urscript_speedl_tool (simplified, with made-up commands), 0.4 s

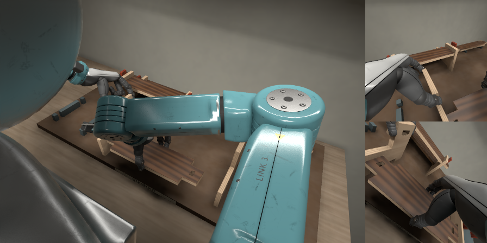R -43 466 397, 10 99 -5, 49 0 87, 78, tips 19 4 125, 21 97 125, 4 96 125. L -146 425 559, 53 80 -29, -48 0 -88, 46, tips 17 -4 125, 16 -84 125, 7 -45 62. Camera 547, 5 65 76, 100 -8 0

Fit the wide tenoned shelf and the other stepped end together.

right: speedl(in_tool([0.004, 0.002, -0.008, 0.00, -0.03, 0.00]), a=5)
right: rq_move(87)
right: set_thumb([0.000, 0.000, 0.000])
right: set_index([0.000, 0.000, 0.000])
right: set_middle([0.000, 0.000, 0.000])
left: speedl(in_tool([0.000, 0.000, 0.000, 0.00, 0.00, 0.00]), a=5)
left: rq_move(173)
left: set_thumb([0.000, 0.000, 0.000])
left: set_index([0.000, 0.000, 0.000])
left: set_middle([0.000, 0.000, 0.000])
